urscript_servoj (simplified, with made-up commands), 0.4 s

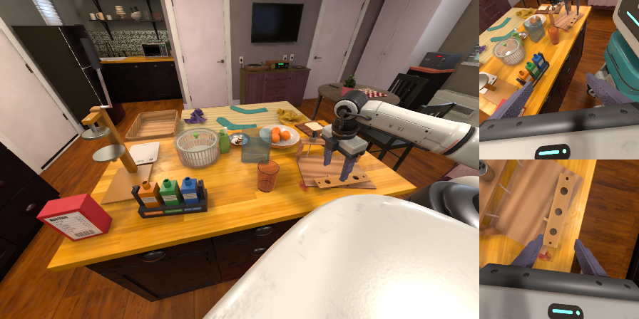R joints 102 114 -99 114 -107 101 114, 212 -609 121, -12 -23 -97, -90 43 1, 74. L joints 66 61 -33 117 -57 85 -30, 368 136 340, 2 -75 -66, -100 0 -3, 128. Torso joints 386. Base. Head -42 40. Camera 133 -57 531, 57 -52 -64, -67 -74 0
right: servoj([1.7753, 1.9966, -1.7217, 1.9982, -1.8675, 1.7556, 1.9906])
right: rq_move(107)
left: servoj([1.1547, 1.0679, -0.5731, 2.0506, -0.9993, 1.4788, -0.5231])
left: rq_move(0)
set_torso([0.386])
set_base([0.000, 0.000, 0.0000])
set_head([-0.7393, 0.6988])

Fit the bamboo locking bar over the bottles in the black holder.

right: servoj([1.7225, 1.9996, -1.8154, 1.7522, -1.9161, 1.5670, 1.9049])
left: servoj([1.1586, 1.0665, -0.5730, 2.0489, -0.9981, 1.4816, -0.5209])
set_torso([0.385])
set_head([-0.7380, 0.6992])
